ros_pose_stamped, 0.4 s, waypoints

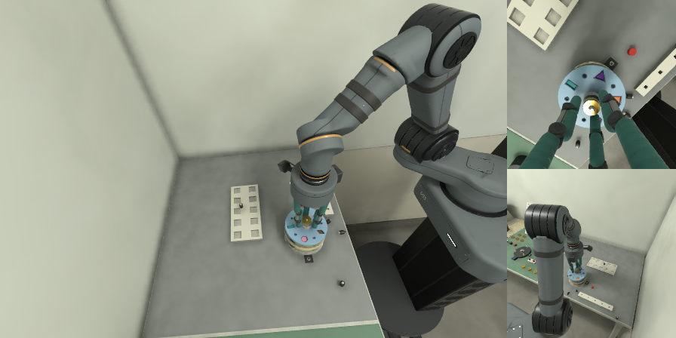R 484 5 106, 0 0 -100, -14 -99 0, 34. Base. Camera 597 338 711, 3 -67 -74, -100 5 -9
pose: {position: {x: 0.4844, y: 0.0046, z: 0.1061}, orientation: {x: 0.998, y: -0.069, z: 0.002, w: 0.001}}
gripper: {position: 0.0337}
base: {forward: 0.0000, left: 0.0000, turn_left: 0.000}

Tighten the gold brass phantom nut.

pose: {position: {x: 0.4843, y: 0.0047, z: 0.1060}, orientation: {x: 0.998, y: -0.067, z: 0.002, w: 0.001}}
gripper: {position: 0.0157}
base: {forward: 0.0000, left: 0.0001, turn_left: 0.000}
